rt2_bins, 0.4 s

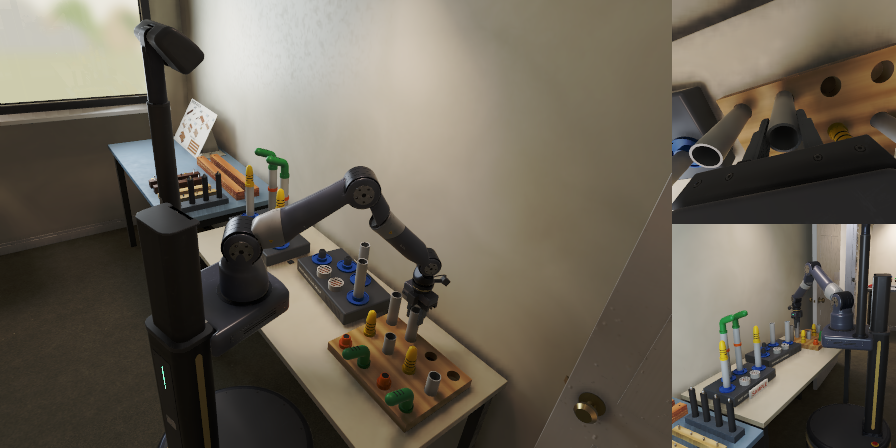R 451 -392 130, 0 1 -100, -25 -97 -1, 37. Base. Camera -616 -822 1085, 70 52 -49, 63 -77 8

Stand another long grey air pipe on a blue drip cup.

0 129 129 179 128 128 128 192 128 128 128
